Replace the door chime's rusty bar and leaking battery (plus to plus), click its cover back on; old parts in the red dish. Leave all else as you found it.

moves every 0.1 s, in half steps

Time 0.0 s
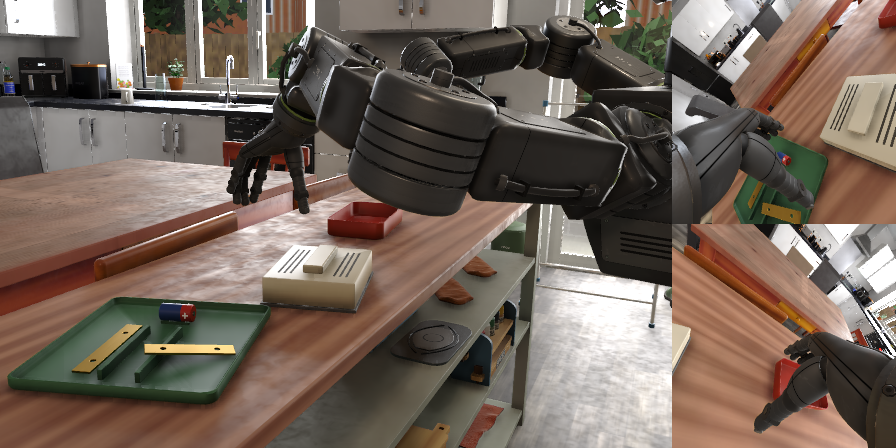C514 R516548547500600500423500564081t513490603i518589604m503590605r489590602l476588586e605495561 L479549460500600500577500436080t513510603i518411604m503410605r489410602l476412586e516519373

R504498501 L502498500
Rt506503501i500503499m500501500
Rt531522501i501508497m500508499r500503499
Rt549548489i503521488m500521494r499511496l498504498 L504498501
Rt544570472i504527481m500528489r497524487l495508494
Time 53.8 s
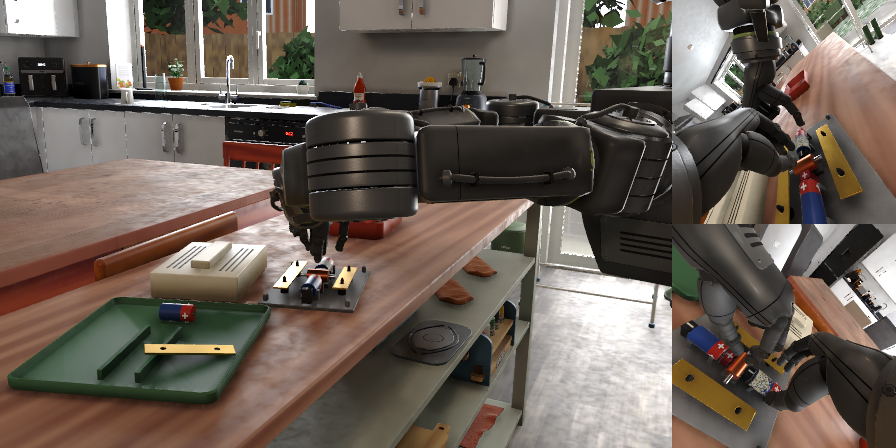C514 R494576508500600500402500518036t513515605i520563605m505564605r492534556l482533550e579530549 L492576494500594534499534406004t513469605i520452606m505453605r491466556l482467550e505526387

hold
hold
R502508500 L504508499
R504518501 L504518499
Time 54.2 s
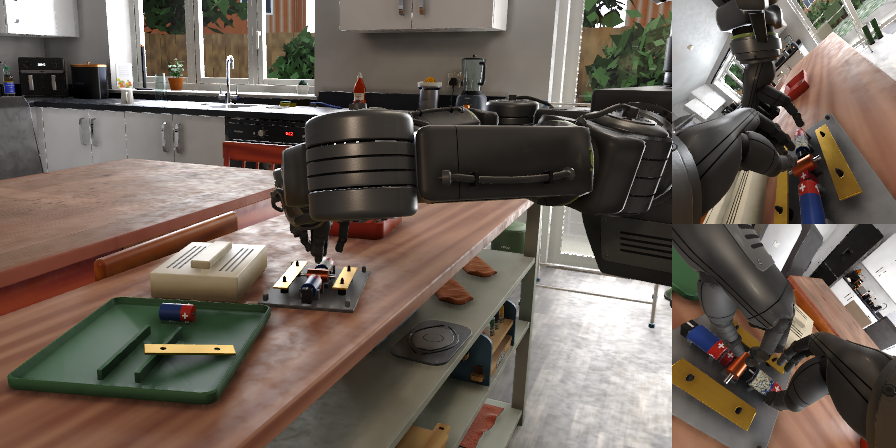C514 R494577508500600500402500518036t513515605i520563605m505564605r492534556l482533550e579530549 L492577494500594534499534406004t513469605i520452606m505453605r491466556l482467550e505526387

R504532501500498500500 L504528499
R504538501 L504530501
R502538500 L504528501
R502528500 L504522501500498500500
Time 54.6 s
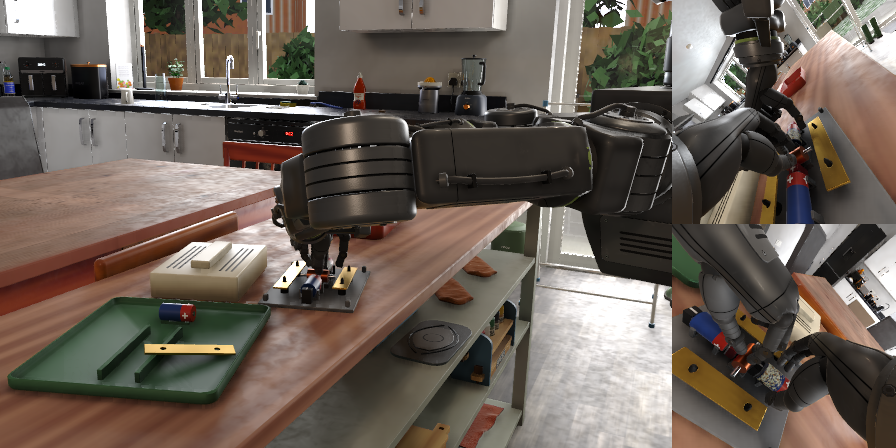C514 R494584508500600500402500517036t513515605i520563605m505564605r492534556l482533550e579534549 L492582495500594534499534406002t513467604i520452606m505453604r491466556l482467550e505527388

R502516500
L502512498m500500501
Lt499503501
Lt499504501m500500502
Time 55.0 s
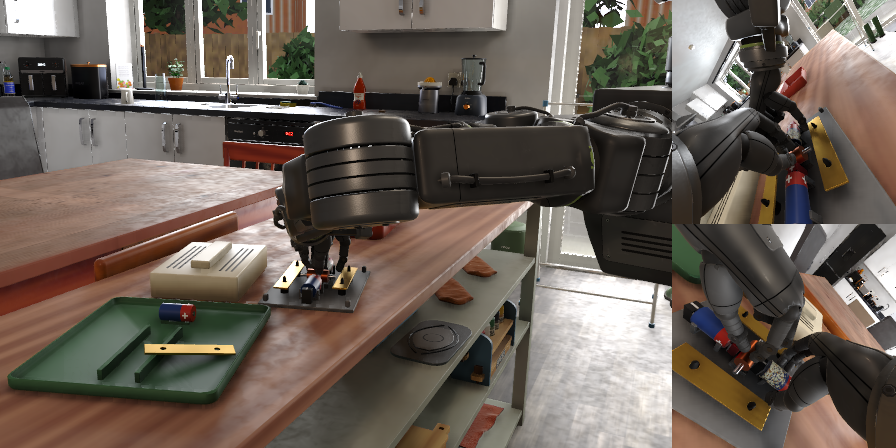C514 R495585508500600500402500517036t513515605i520563605m505563605r492534556l482533550e579535548 L492582495500594535500535406002t513467604i520452606m505452604r491466556l482467550e505528388

Rt500506500i500495500m500495500
Lt499505501
Rt500506500m500495500
Rt500505500i500495500m500495500 Lt499505501
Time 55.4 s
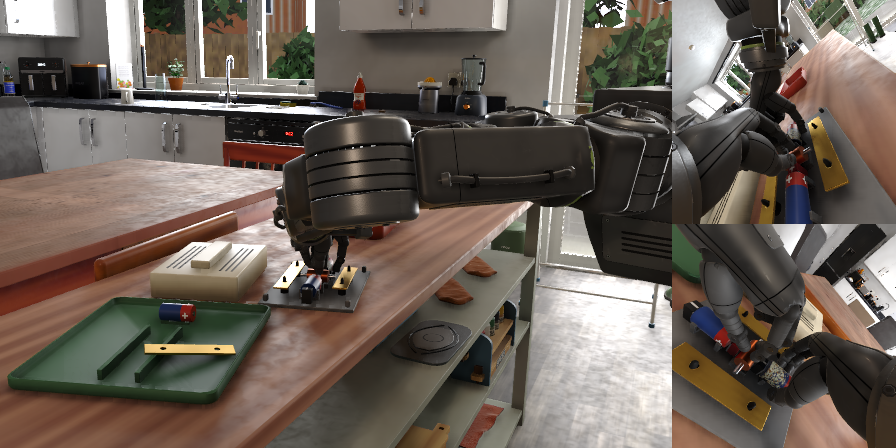C514 R494585508500600500402500517025t513521605i520559605m505558605r492534556l482533550e579535548 L492582495500594535500535406002t513467604i520452606m505452604r491466556l482467550e505528388

Rt500505500i500495500m500495500 Lt499506501m500500502
Rt500505500m500495500
Rt500501500i499499500m500499500 Lt499506502m500500503
Rt501510497i499495499m500495498r500500499l500500499 Lt499506502
Rt501519493i498491497m500491496r500500497l500500498 Lt499506502
Rt502524491i498488496m499488495 Lt498507501m501499502
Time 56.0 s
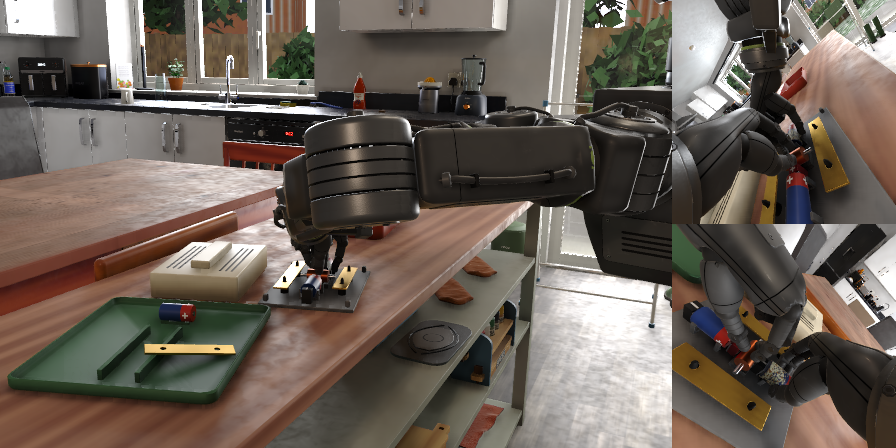C514 R494585508500600500402500517019t513524605i520556606m505556606r492534555l482533549e579535548 L492581495499594535500535406003t513468604i520452606m505453605r491466556l482467550e505528388

Rt502522491l501500498 Lm501498502
Rt502523491i499487496m499487495r500500498l501501498
Rr500500498 Lm500498502
Rr500500498l500500498 Lt498507502m500498502
R502498500
Rm500488495r500500498l500500498
R502494500 Lt498508502m500497502
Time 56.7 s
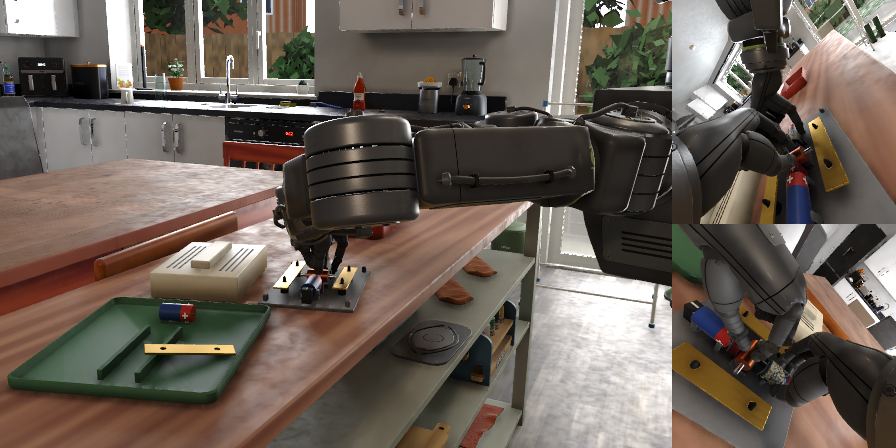C514 R494585508500600500402500517018t513525604i520556605m505556605r492533551l482533545e579535548 L492581495500594535500535406002t513468604i520452606m505453605r491466556l482467550e505528388

R502490500
R502484500r500501498l500501498 Lt498509502
R502478500
R502468500
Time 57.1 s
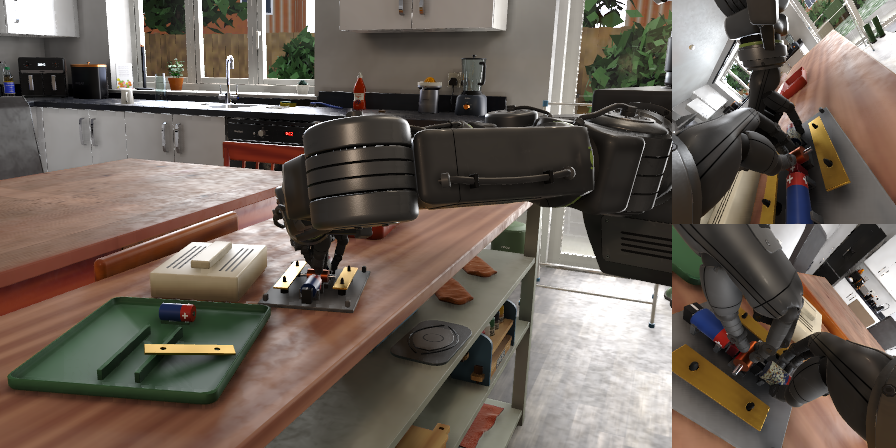C514 R495584508500600500402500517018t513525604i520556605m505556605r492534548l482534543e579534548 L492581495500594535500535406002t513467604i520452606m505453605r491466556l482467550e505528388

R502458500e500472502 Lt499510502
R500450500r499501499l500501500 L502508500e497500508
R500456500 L502500500t499511502m500497502e497498506
R500472500 L503486496496500497500e500492502
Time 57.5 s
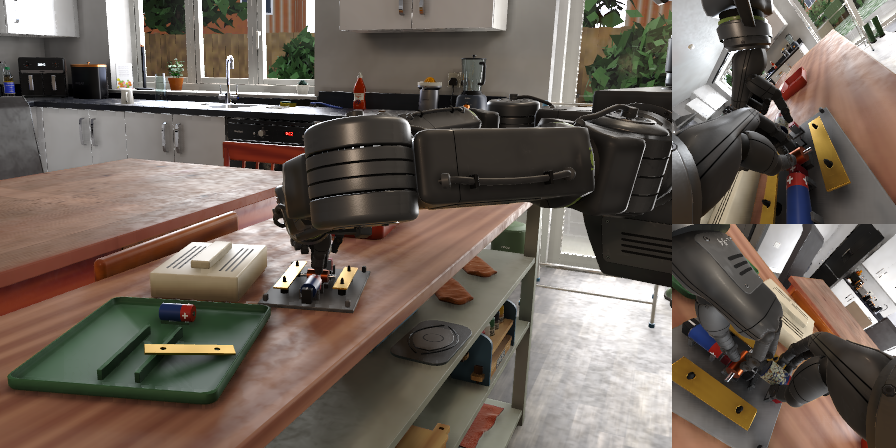C514 R494576508500600500402500517018t513525604i520555605m505556605r492535547l482535543e579529549 L492581495500594534500534406004t513468605i520452606m505451607r491466556l482467550e505527388

R502492500 L501470492494500499500m500499500e503488496
R504498501 L500460482486500500500m500502499e505480495
L498466469474502501500t500498499m500502498
L495478459466502501500t501493499
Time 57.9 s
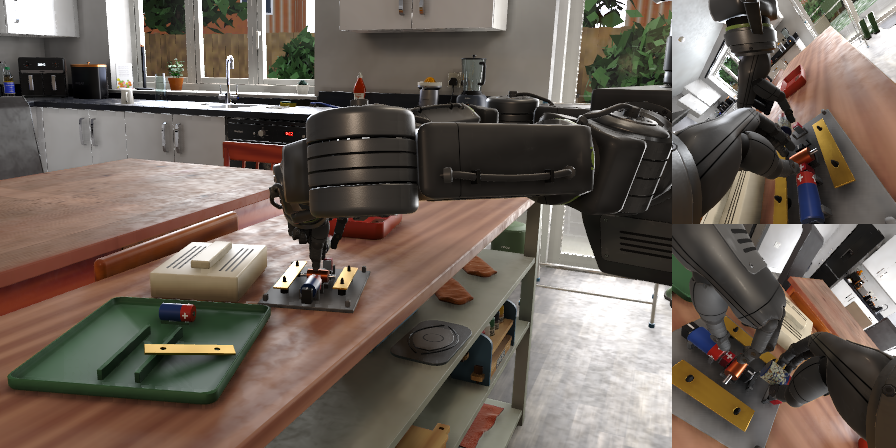C514 R494575508500600500402500517018t513525604i520555605m505556605r491535547l482535543e579528549 L492576491501596527500527404013t511477606i520452606m505452606r491466556l482467550e506524387

L492486455460500501500t501492498
L493490459464500501500
L495492465470500500500
L497494477480500499500
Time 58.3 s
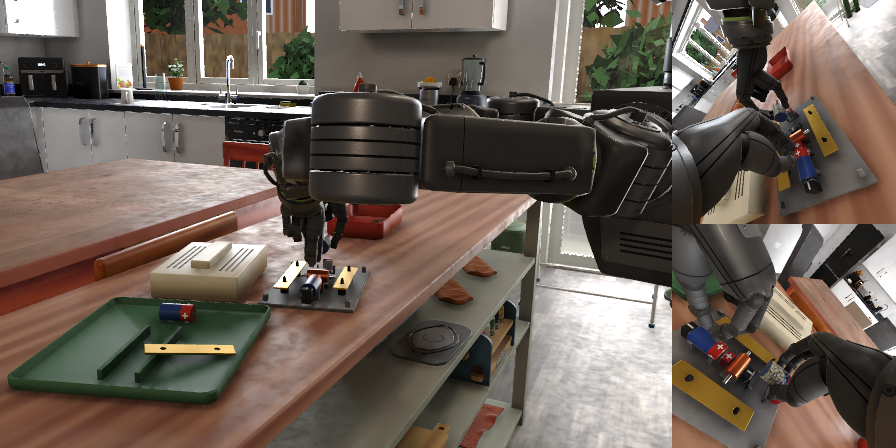C514 R494575508500600500402500517018t513525604i520555605m505556605r491535547l482535543e580528549 L490575483500600505499505400004t513469604i520452606m505452605r491466556l482467550e506522386

hold
L503496496
hold
hold
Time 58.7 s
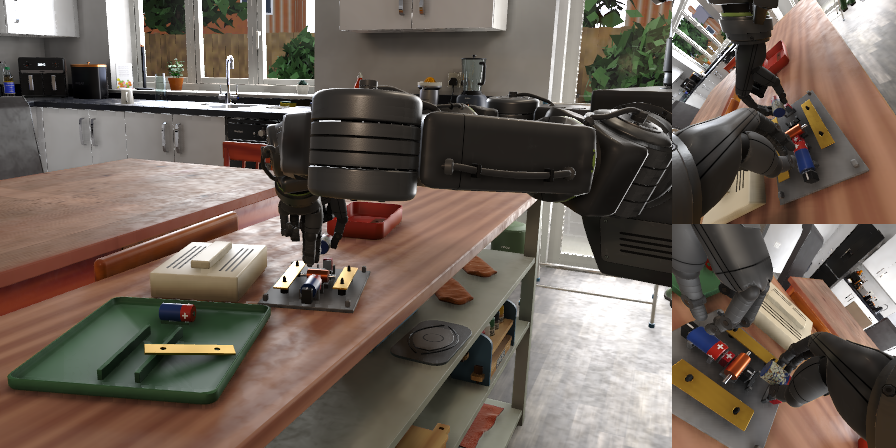C514 R494575508500600500402500517018t513525604i520555605m505556605r491535547l482535543e580528549 L490574481501600500500500400004t513469604i520452606m505452605r491466556l482467550e506521387

hold
R505496509 L494500497t500506500i500494499m500494500
R507492523 L485500492500502502500t500512500i500489499m500488500
R512486546 L466498481500504502500t500515500i500485500m500485500
R517480569 L447496471500504500500
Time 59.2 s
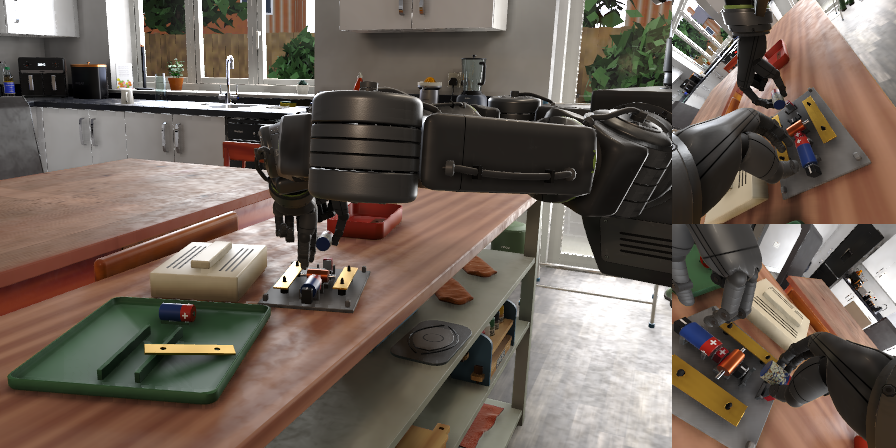C514 R495574512500600500402500517018t513525604i520555605m505556605r491535547l482535543e581528551 L487574480500600500498500400023t513478604i520443605m505442605r491466556l482467550e506522386

R520480591 L427494460500506500500
R522484608 L412494452500508500500
R525490618 L402496447500508500500e495502509
R526494621500502500500 L400496444500508502500e489500519
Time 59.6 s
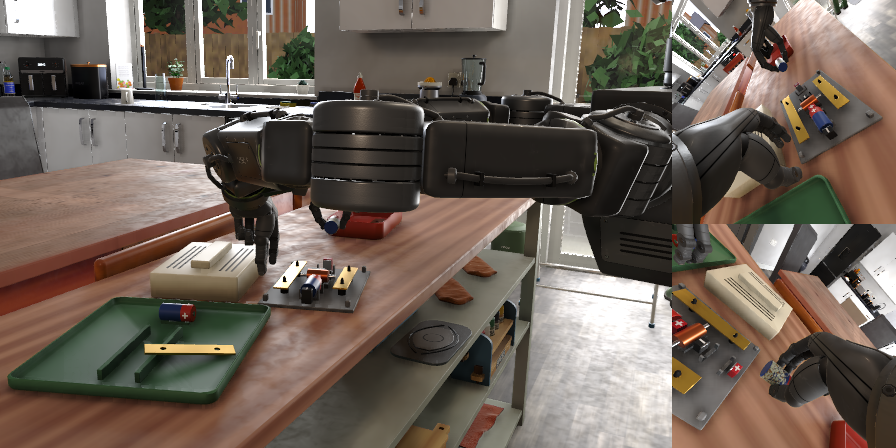C514 R498572530500600500402500517018t513525604i520555605m505556605r491535547l482535543e590528560 L471573472501600501494501400035t512485604i520437605m505436605r491466556l482467550e506523386

R526496621t503523491r500501500 L400500444500508502500e486500526
R526498622 L404506447498508502500e483504536
R526498621 L415516454498508502500e480506544
R526500622 L430520463500506502500
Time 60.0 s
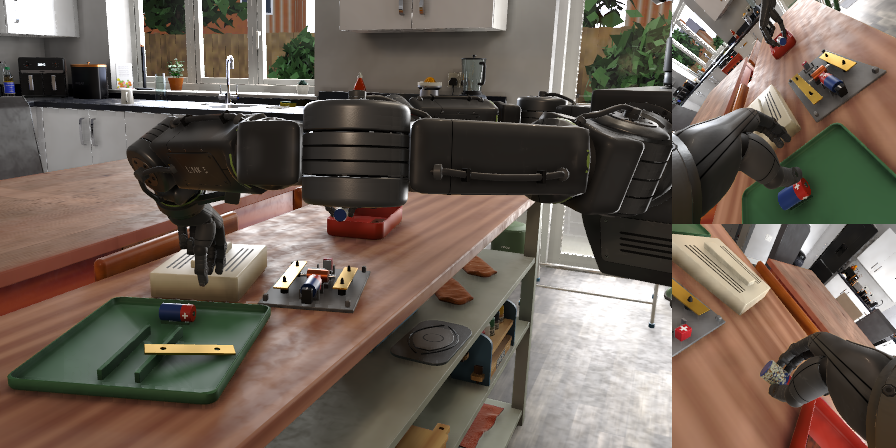C514 R503571553500600500402500518018t513525604i520555605m505556605r491536547l482535543e599529567 L453575462501600500489500401036t512485604i520437605m505436605r491466556l482467550e504523391

R526498621 L451518473500504502500
R526500621 L470512482
R526502621e521504511 L487506490
R527508619500502500500 L497502496
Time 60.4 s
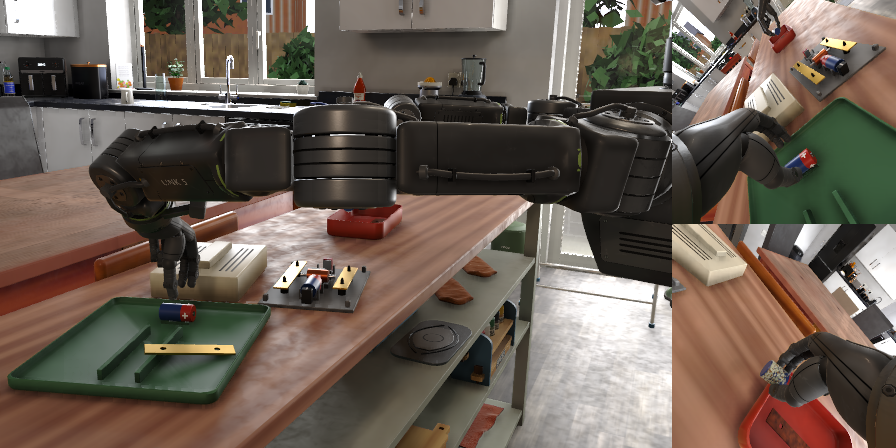C514 R507572575500600500402500518018t513525604i520555605m505556605r491536547l482535543e605531571 L446578458501600500487501401036t512485604i520437605m505436605r491466556l482467550e502525395

R524514606
R520518589
R516516565
R511512542
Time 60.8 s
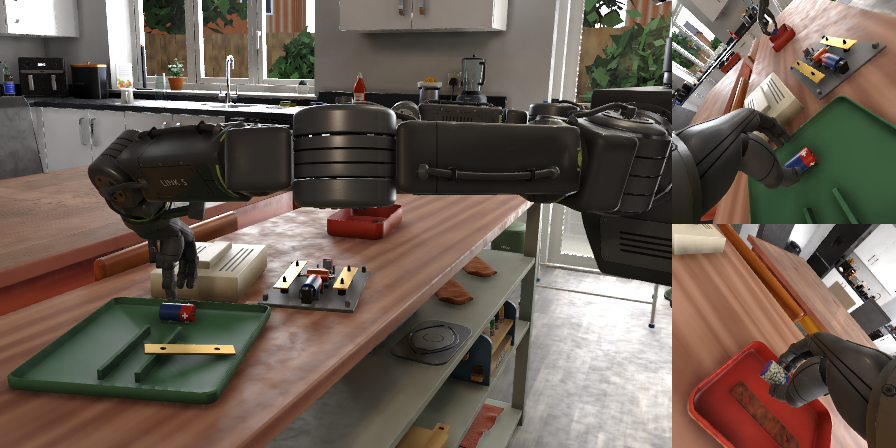C514 R510575592500600499402501519018t513525604i520555605m505556605r491536547l482535543e605533571 L446578458501600500487500401036t512485604i520437605m505436605r491466556l482467550e502525395

R508506519
R505502507
hold
hold
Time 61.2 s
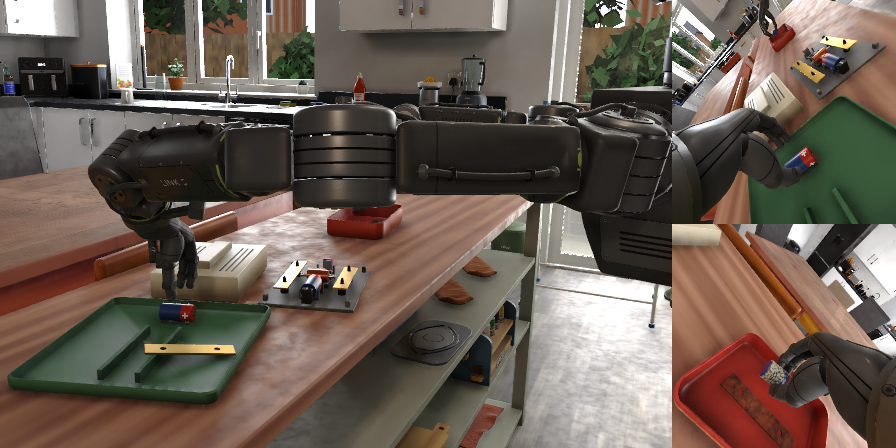C514 R510576595500600500402500519018t513525604i520555605m505556605r491536547l482535543e605533571 L446578458500600500487500401036t512485604i520437605m505436605r491466556l482467550e502525395

R504508501
R504518501
R504534501502500502500
R504546501
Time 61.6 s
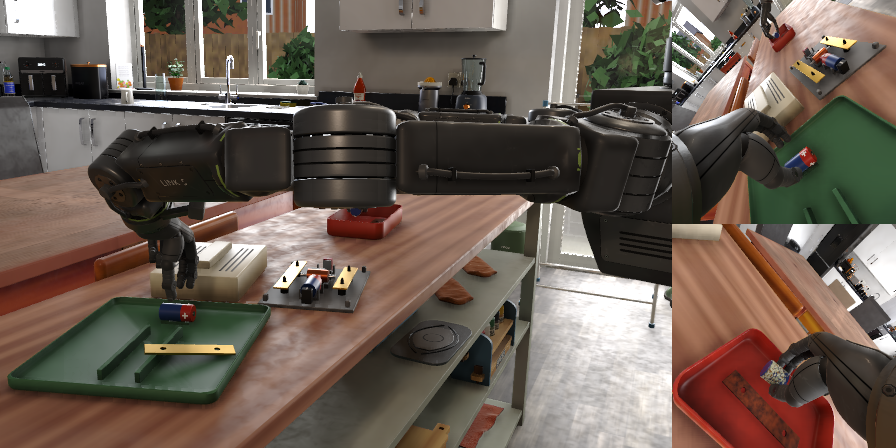C514 R510580595500600500402500519018t513525604i520555605m505556605r491536547l482535543e605535571 L446578458500600500487500401036t512485604i520437605m505436605r491466556l482467550e502525395

R504544501
R504532501
R502518500
hold
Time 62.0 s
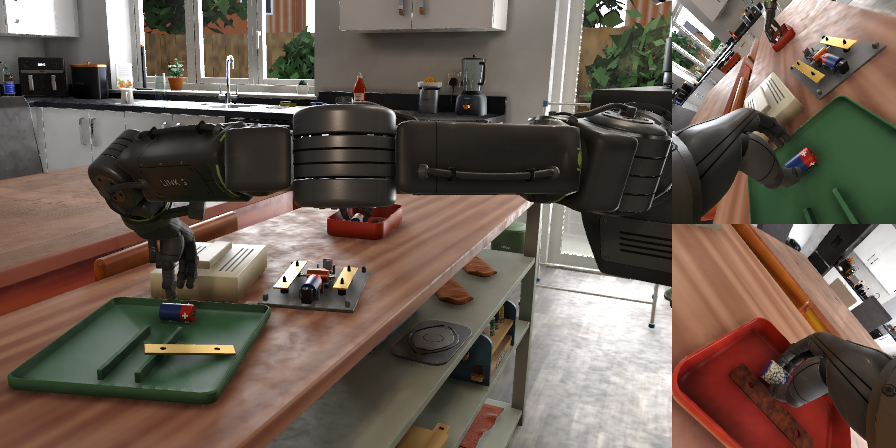C514 R511586595500600500402500519018t513525604i520555605m505556605r491536547l482535543e606539570 L446578458500600500487500401036t512485604i520437605m505436605r491466556l482467550e502525395

hold
hold
R504498499t502517494i499491497m499491496
Rt501506499i499497499m500497499
Rt500499500i500501500m500501500
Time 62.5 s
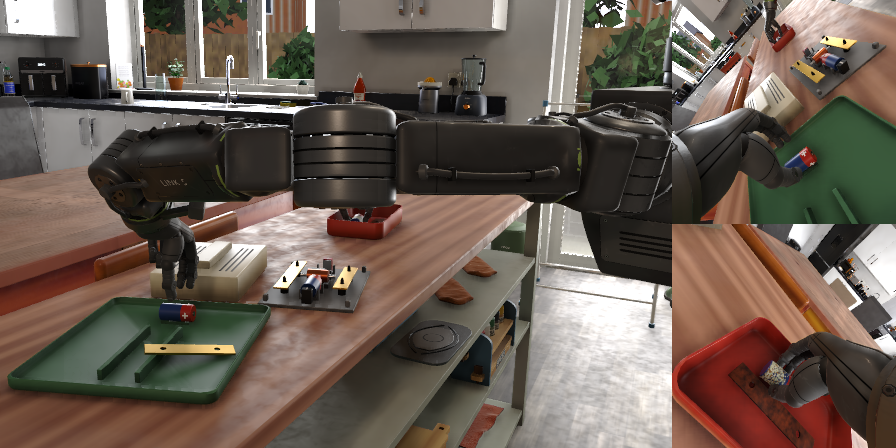C514 R511586595499600500402499519020t513523605i520556605m505556605r491536547l482535543e606539570 L446578458500600500487500401036t512485604i520437605m505436605r491466556l482467550e502525395

Rt500499500i500502500m500502500
Rt500499500i500502500m500502500
Rt500499500i500502500m500502500
Rt500494500i500505500m500505500r500499501l500499501
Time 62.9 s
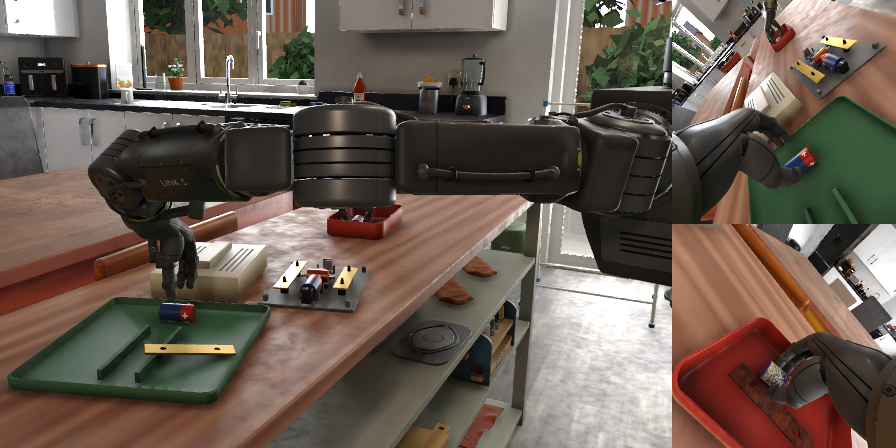C514 R511586595499600500402499519024t513522605i520558605m505558605r491536547l482535543e606539570 L446578458500600500487500401036t512485604i520437605m505436605r491466556l482467550e502525395

Rr500499504l500500502
Rr500499503l500499503
Rr500498503l501498505
Rr500499504
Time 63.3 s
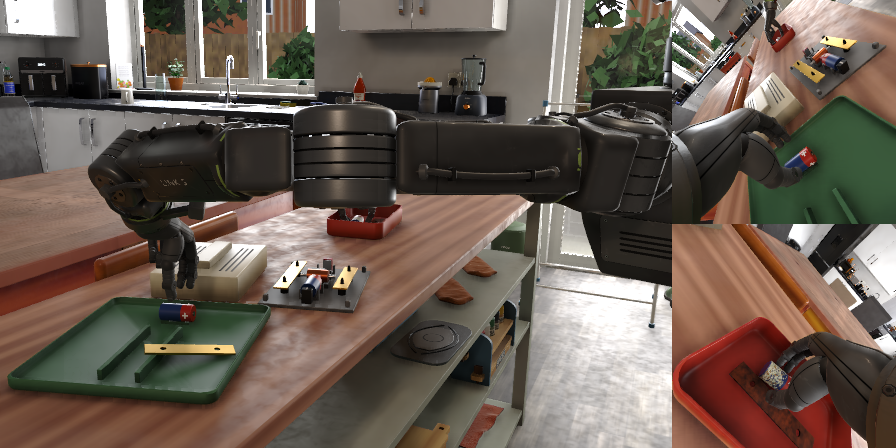C514 R511586595499600500402499519033t513516605i520563605m505562605r492534551l482534547e606539570 L446578458500600500487500401036t512485604i520437605m505436605r491466556l482467550e502525395

Rl500500502
Rr500501503l500500502
Rr500500502
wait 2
R502490500
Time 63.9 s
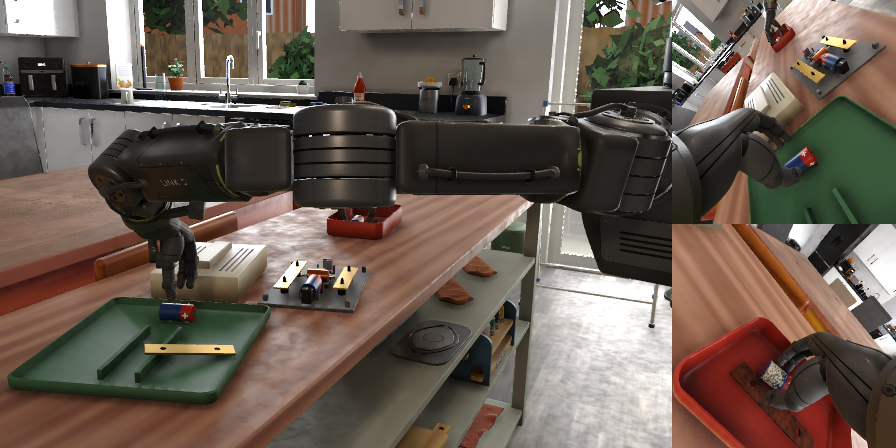C514 R511586595499600500402499519034t513516605i520563605m505563605r492534555l482533550e606539570 L446578458500600500487500401036t512485604i520437605m505436605r491466556l482467550e502525395

R502482500
R502466498 L502496500
R504456499
R504458499
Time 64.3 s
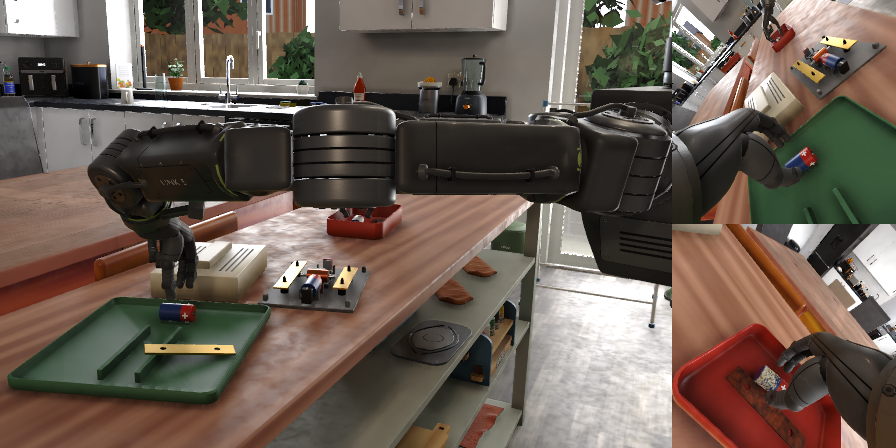C514 R510581595499600500402499519034t513516605i520563605m505563605r492534555l482533550e606537571 L446578458501600500487500401036t512485604i520437605m505436605r491466556l482467550e502525395

R504468499
hold
R504492501
hold
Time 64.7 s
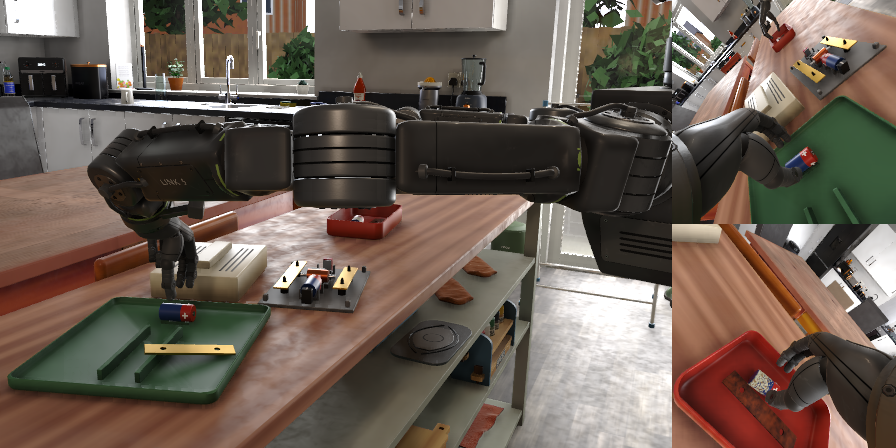C514 R511577595499600500402499519034t513516605i520563605m505563605r492534555l482533550e606535571 L446578458500600500487500401036t512485604i520437605m505436605r491466556l482467550e502525395

hold
L504506499
L504514499
L504528499
